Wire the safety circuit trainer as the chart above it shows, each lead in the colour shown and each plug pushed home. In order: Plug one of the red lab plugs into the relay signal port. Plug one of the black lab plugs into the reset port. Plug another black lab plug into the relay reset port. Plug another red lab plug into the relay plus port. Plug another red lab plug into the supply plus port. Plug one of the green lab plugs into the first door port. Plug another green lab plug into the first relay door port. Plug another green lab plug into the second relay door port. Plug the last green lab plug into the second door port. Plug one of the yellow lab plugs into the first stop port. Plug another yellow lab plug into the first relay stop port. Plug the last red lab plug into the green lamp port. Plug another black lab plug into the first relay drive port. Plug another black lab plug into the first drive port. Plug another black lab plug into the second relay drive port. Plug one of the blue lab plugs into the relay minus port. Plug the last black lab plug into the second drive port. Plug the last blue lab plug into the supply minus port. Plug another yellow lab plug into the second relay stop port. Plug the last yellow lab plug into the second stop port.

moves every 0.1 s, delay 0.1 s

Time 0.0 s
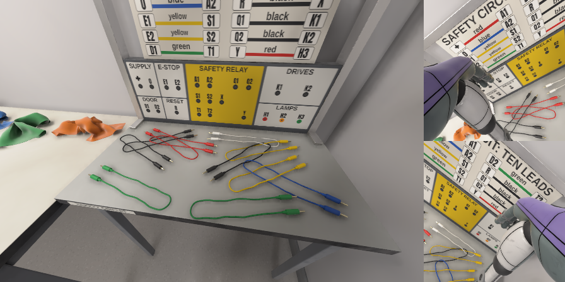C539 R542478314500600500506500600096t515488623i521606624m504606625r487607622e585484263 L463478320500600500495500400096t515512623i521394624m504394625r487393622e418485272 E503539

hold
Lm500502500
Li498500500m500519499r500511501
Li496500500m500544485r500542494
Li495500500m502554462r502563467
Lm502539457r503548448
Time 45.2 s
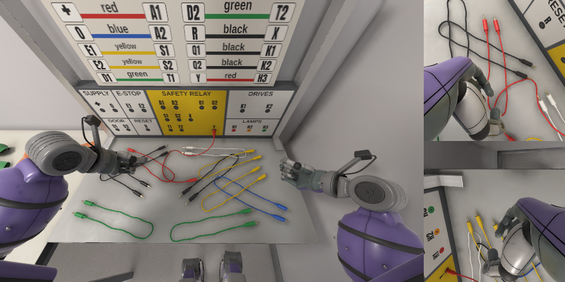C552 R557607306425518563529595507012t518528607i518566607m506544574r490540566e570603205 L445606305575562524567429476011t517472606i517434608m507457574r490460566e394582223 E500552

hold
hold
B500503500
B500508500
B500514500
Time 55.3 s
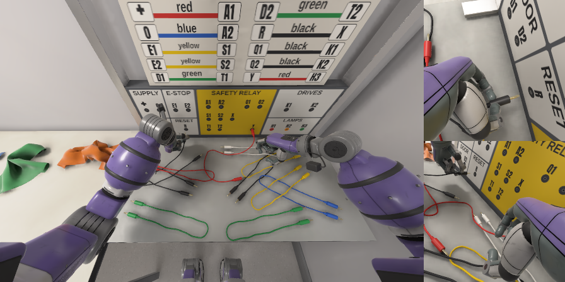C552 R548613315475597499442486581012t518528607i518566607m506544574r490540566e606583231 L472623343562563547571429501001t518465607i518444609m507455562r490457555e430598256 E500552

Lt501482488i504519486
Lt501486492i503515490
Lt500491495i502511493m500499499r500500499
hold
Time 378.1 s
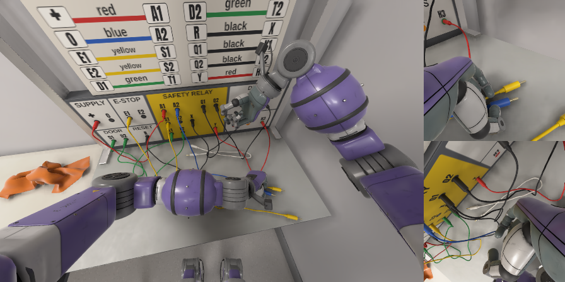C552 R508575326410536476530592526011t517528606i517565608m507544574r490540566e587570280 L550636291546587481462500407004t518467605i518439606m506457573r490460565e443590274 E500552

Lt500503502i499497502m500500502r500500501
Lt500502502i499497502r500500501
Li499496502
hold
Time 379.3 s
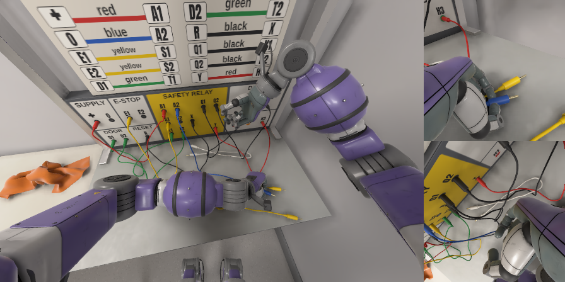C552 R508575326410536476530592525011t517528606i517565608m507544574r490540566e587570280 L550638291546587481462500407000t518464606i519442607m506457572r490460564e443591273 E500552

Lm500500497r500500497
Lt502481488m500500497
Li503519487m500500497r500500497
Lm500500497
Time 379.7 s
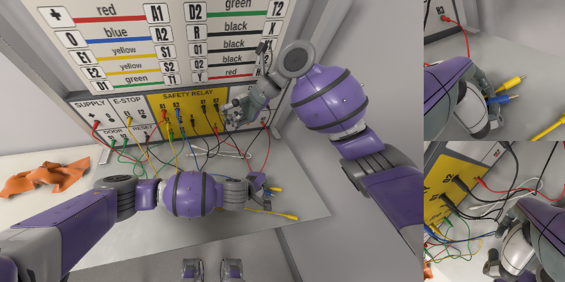C552 R508575326410536476530592526011t517528606i517565608m507544574r490540566e587570280 L550638291546587481462500407000t518464606i519442608m506456568r490460561e443591273 E500552

Lm500500497r500499497
hold
L499497500499499500500m500499497r500499498
R499500500 L495486501496497501500e497494507
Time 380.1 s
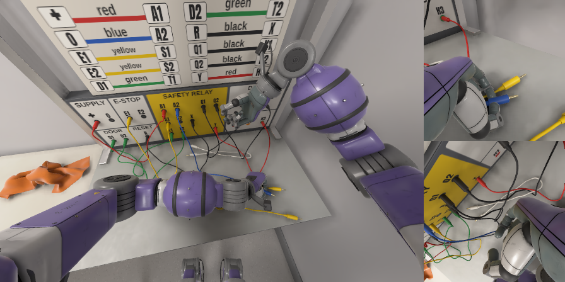C552 R508575326410536476530592526011t517528606i517565608m507544574r490540566e587570280 L550638291546587481462500407000t518464606i519442608m506456565r490459558e443591273 E500552

R499499501 L489473503493493503500t502483489i503517489r500499499e495489511
L484461503489488504500t502485491i503516491m500499499e494488512
L481456502485484504500t502483489i503518489r500499499e495488511
L478455502482482503500t502481488i504519487e496489511
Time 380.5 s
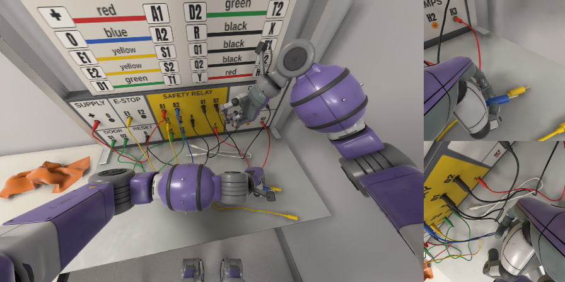C552 R507575326410536476530592526011t517528606i517565608m507544574r490540566e587570280 L545625292546586476476487404000t518464606i518442608m506455563r490458556e440586277 E500552

L477455503480480502500e497490510
L476458502479480501500e497492507
L475458503479479500500e496493506
L472460503479479498500e493494503
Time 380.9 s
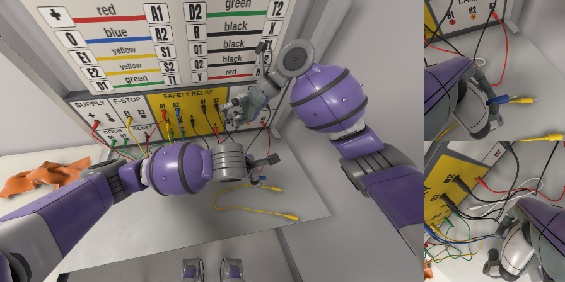C552 R507575326410536476530592526011t517528606i517565608m507544574r490540566e587570280 L535606292553578467504459409000t518464606i519442608m506455562r490457556e438582281 E500552

L471462503479479496500e489496501
L469462503479479494500e483494500
L467465503479480493500e473488502
L464466504480481491500e461480501
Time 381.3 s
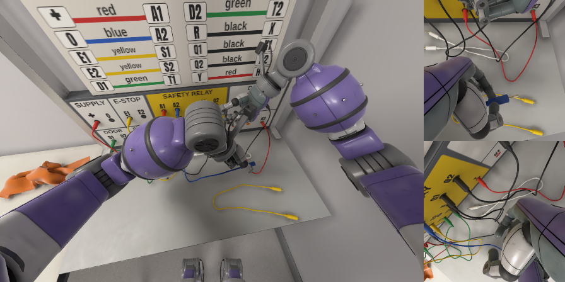C552 R507575326410536476530592526011t517528606i517565608m507544574r490540566e587570280 L523589293569563465526433431000t518463606i519442608m506455562r490457556e430579281 E500552

L460466505481481490500e455481494
L456467506482482488500e455488483
R499501499 L453470506483483487500
R498501499499500501500 L450474507485484488500
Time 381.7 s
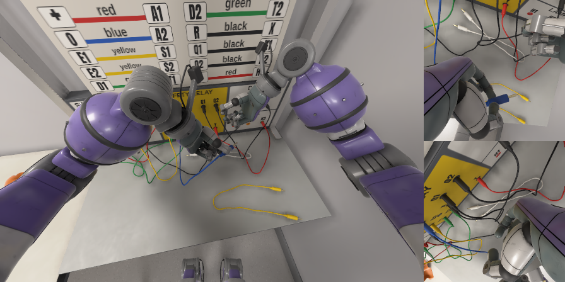C552 R507575326410536476530592526011t517528606i517565608m507544574r490540566e587570280 L508576295585545471530415456000t517463606i519442608m506455562r490457556e416574277 E500552

R496501498 L446477508487484488500
R492502496498500501500 L444482507489484488500
R488503494497499502500 L441486507491484489500
R484503492496499503500 L440491508493484491500e464485446
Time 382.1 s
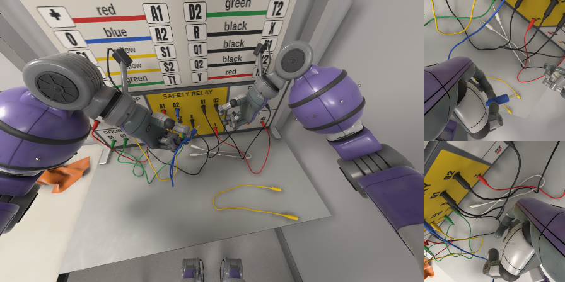C552 R505575324409534475528593523011t517528606i517565608m507544574r490540566e585571280 L483564299597522489520404482000t517463606i519442608m506455562r490457556e392568255 E500552

R481504491495499503500 L440497509495484494500e472485446
R480505491495499504500 L441505508498484497500e480488447
R481505491496499504500 L442511508500482500500e489497451
R480505490496498504500 L442518508501481503500e499509457
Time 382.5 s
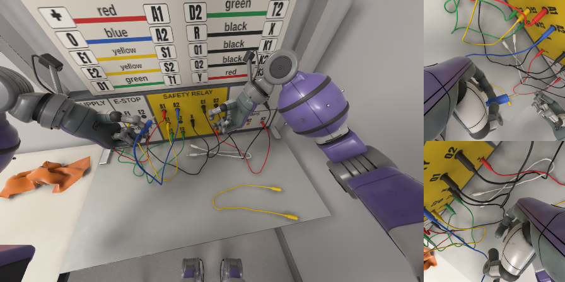C552 R497577321408527472523596517011t517528606i517565608m507544574r490540566e580575281 L457564304598514512515402492000t517463606i519442608m506455562r490457556e383565232 E500552

R480504491496498504500 L444522508502481507500e506515465
R481504491496499504500 L447527509502480510500
R481505491496499504500 L451531510501480511500e509515478
R480505490496498505500 L454534513500480513500e509513487
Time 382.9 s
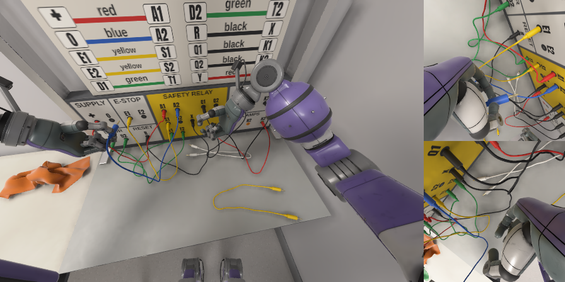C552 R488579317407520468517598512011t517528606i517565608m507544574r490540566e576578281 L433574308589523540527404495000t517463606i519442608m506455562r490457556e386570219 E500552

R479505490495498505500 L457536519499481513500
R478504490496499505500 L464534529498484512500
R479506490496499504500 L470533537498488510500
R486504494498499503500 L482523538499494505500
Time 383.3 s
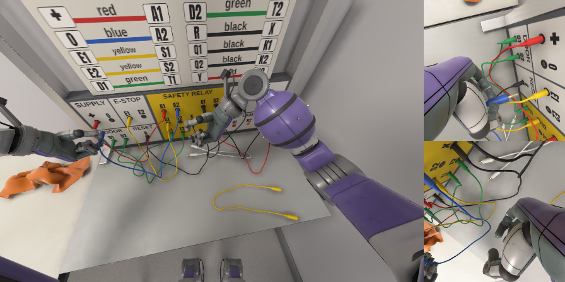C552 R480580312407512465510599507011t517528606i517565608m507544574r490540566e571581280 L417588317573536558542409504000t517463606i519442608m506455562r490457556e386571219 E500552

R493502498499499502500 L492514532
R498500499 L498507519
hold
Lt502483489i503518488r500499500
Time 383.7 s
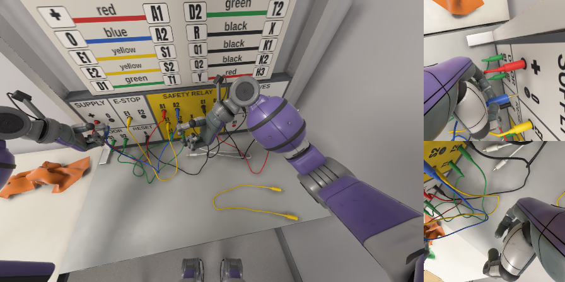C552 R476581310407508464507600504011t517528606i517565608m507544574r490540566e568582279 L411594329569540561545411507000t517463606i519442608m506455562r490457556e385569228 E500552

Lt502487493i503514492m500500499r500499499
Lt501491495i501510494
hold
Lm500500501r500500501
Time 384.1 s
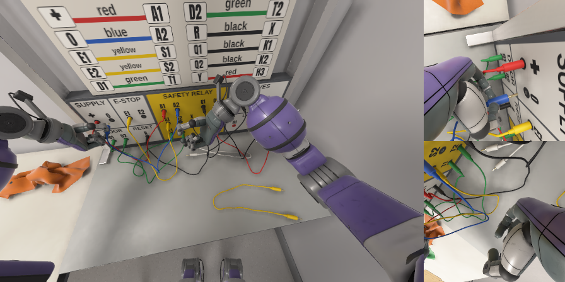C552 R476581310407508464507600505011t517528606i517565608m507544574r490540566e569582279 L412595329568540561545411507000t517464606i518443608m506455562r490456555e385570229 E500552

hold
L500500502499501500500
L500500504498502500500
L499500504497503500500
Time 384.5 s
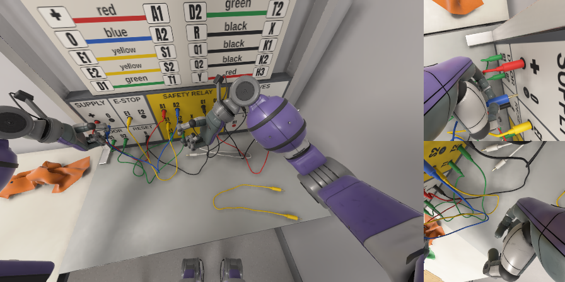C552 R476581311407508464507600505011t517528606i517565608m507544574r490540566e569582279 L412595330569540561545411508000t517464606i518443608m506455562r490456556e385570229 E500552

L499500504496504499500
L499500504496504499500
L499499505497504500500t502488493i503512493
L499499505498503500500t502486492i503514492
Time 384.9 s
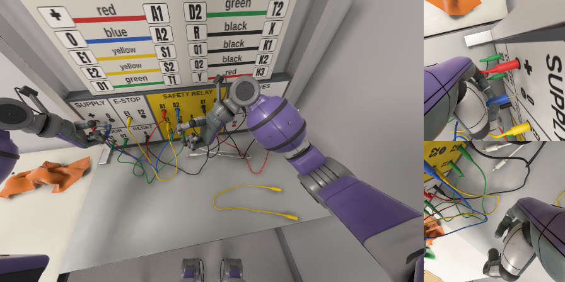C552 R476581311407508464507600505011t517528606i517565608m507544574r490540566e569582279 L411595331572543555545411510000t517464606i518443608m506455563r490456556e385568234 E500552

L498499505t502484491i502516490
L499499505t503482489i500518488
L500500505t503480487i503520486
L499500505
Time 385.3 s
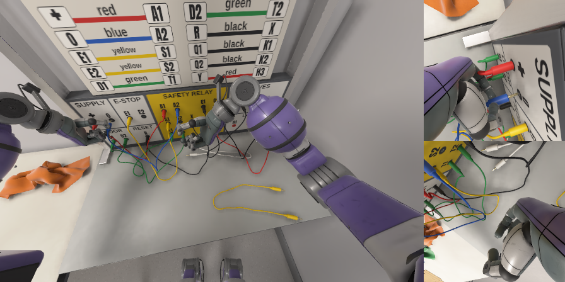C552 R476581311407508464507600505011t517528606i517565608m507544574r490540566e569582279 L411595333573543552545411511000t517464606i518443608m506455563r490456556e385567237 E500552

L500500500500500500500i504520486
L500499500
hold
hold
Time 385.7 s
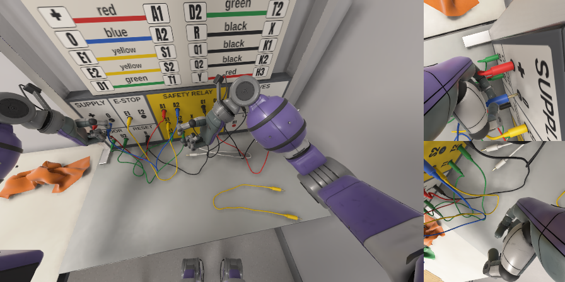C552 R476581311407508464507600505011t517528606i517565608m507544574r490540566e569582279 L411595333573543553544411511000t517464606i519443608m506455563r490456556e385568237 E500552

hold
hold
hold
hold
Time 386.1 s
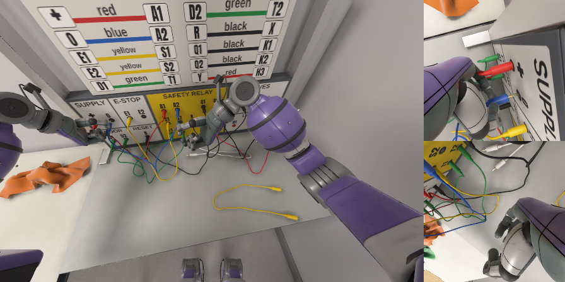C552 R476581311407508464507600505011t517528606i517565608m507544574r490540566e569582279 L411595333573543552544411511000t517464606i519443608m506455563r490456556e385567237 E500552

hold
L501499500
L501499498
L501499497
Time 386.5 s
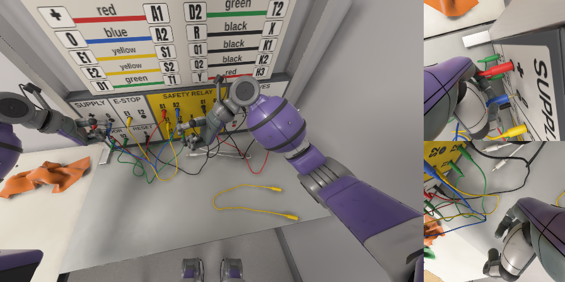C552 R476581311407508464507600505011t517528606i517565608m507544574r490540566e569582279 L411595333573543552544411511000t517464606i519443608m506455563r490456556e385567237 E500552

L502499498
L503500501
L501500503
L500500504
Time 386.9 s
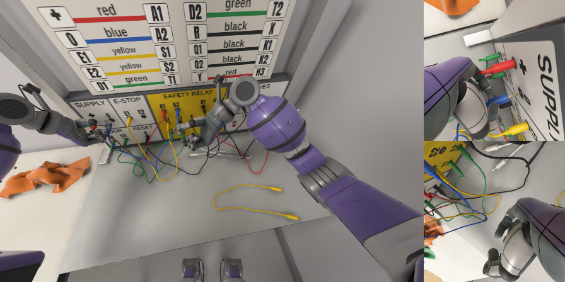C552 R476581311407508464507600505011t517528606i517565608m507544574r490540566e569582279 L412595332573543552544411511000t517464606i519443608m506455563r490456556e385568236 E500552

L499500504
L499499504
L500499505
L500500505500501501500
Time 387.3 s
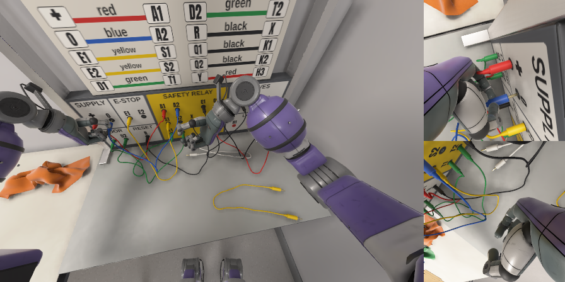C552 R476581311407508464507600505011t517528606i517565608m507544574r490540566e569582279 L411595334573543553544411511000t517464606i519443608m506455563r490456556e385568238 E500552

hold
hold
hold
L498498502501501501500
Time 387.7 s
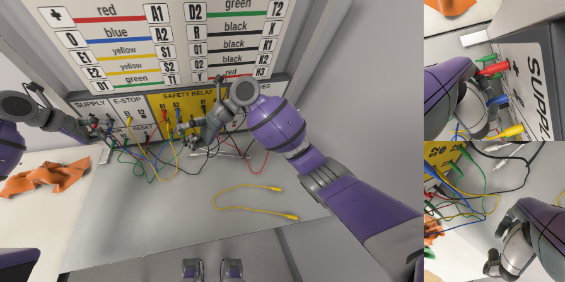C552 R476581311407508464507600505011t517528606i517565608m507544574r490540566e569582279 L411595334573543552545411511000t517464606i519443608m506455563r490456556e385568239 E500552

L497497503502500501500
L497496504
L498497504
L498498505
